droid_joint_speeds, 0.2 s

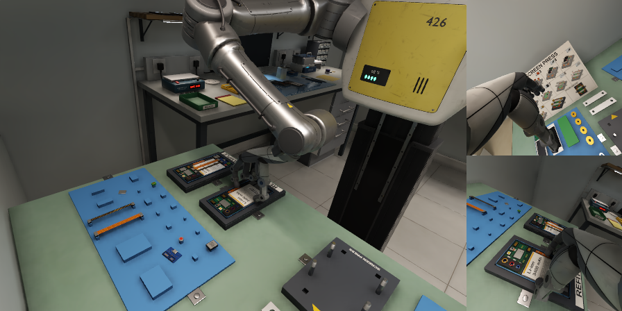R joints 84 30 -103 108 -109 99 15, 466 -130 829, 24 2 -97, -2 -100 -2, 35, tips 14 15 126, 16 85 127, 7 49 68, -12 46 60. L joints 53 77 -36 132 64 -85 64, 589 306 1111, 0 0 -100, -100 0 0, 104, tips 9 10 133, 25 -112 135, 7 -113 135, -11 -113 131. Torso joints 720. Base. Camera 849 219 1229, -60 -63 -50, -75 65 7

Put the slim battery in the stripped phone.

[0.01, 0.13, 0.15, 0.07, 0.07, -0.16, -0.10, 0.58, -0.001, -0.009, -0.001, 0.000, 0.000, 0.000, 0.000, 0.000, 0.000, 0.000, 0.000, 0.000, 0.00, 0.00, 0.00, 0.01, 0.00, -0.01, 0.01, 0.00, 0.000, 0.000, 0.000, 0.000, 0.000, 0.000, 0.000, 0.000, 0.000, 0.000, 0.000, 0.000, 0.000, 0.000, 0.000, 0.00]
